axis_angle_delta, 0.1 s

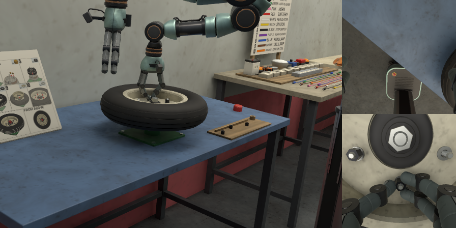R 537 -328 135, 0 0 -100, 92 40 0, 5, tips 0 -12 146, 12 10 146, -12 9 146. L 637 90 315, 0 0 -100, 0 -100 0, 126, tips 0 75 145, 12 -74 147, -12 -74 147. Base. Camera 506 1303 528, -3 -96 -27, -100 1 9

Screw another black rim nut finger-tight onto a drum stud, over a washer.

right position: 0.4 0.2 0.0; rotation: 0.04 -0.12 0.99 1.9; gripper: 0.0; thumb: 0.0 0.8 -0.3; index: 0.0 -0.5 -0.2; middle: 0.0 0.0 0.0
left position: 0.1 0.0 -0.1; rotation: -0.76 0.65 0.02 0.1
base: 0.0 0.0 0.0
